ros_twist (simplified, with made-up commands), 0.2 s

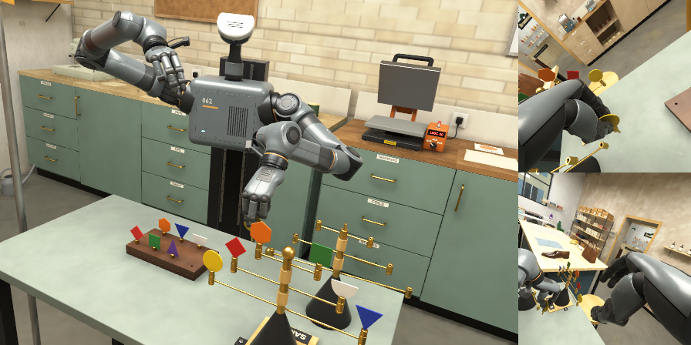R 553 -3 469, 26 46 -85, 83 34 44, 46, tips 17 16 123, 26 78 124, 6 78 124, -13 40 67. L 633 227 194, 1 -1 -100, -98 19 -1, 0, tips 17 -37 123, 24 -51 125, 6 -52 124, -13 -42 58. Camera 1489 381 645, -92 -16 -35, -21 97 10

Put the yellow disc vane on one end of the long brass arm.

right_twist: {linear: {x: 0.000, y: 0.000, z: 0.000}, angular: {x: 0.00, y: 0.00, z: 0.00}}
right_gripper: {position: 0.047}
right_thumb: {thumb_x: 0.000, thumb_y: 0.000, thumb_z: 0.000}
right_index: {index_x: 0.000, index_y: 0.000, index_z: 0.000}
right_middle: {middle_x: 0.000, middle_y: 0.000, middle_z: 0.000}
right_ring: {ring_x: 0.000, ring_y: 0.000, ring_z: 0.000}
left_twist: {linear: {x: 0.014, y: 0.181, z: 0.041}, angular: {x: 0.03, y: 0.01, z: 0.12}}
left_gripper: {position: 0.000}
left_thumb: {thumb_x: 0.000, thumb_y: 0.000, thumb_z: 0.000}
left_index: {index_x: 0.000, index_y: 0.000, index_z: 0.000}
left_middle: {middle_x: 0.000, middle_y: 0.000, middle_z: 0.000}
left_ring: {ring_x: 0.000, ring_y: 0.000, ring_z: 0.000}
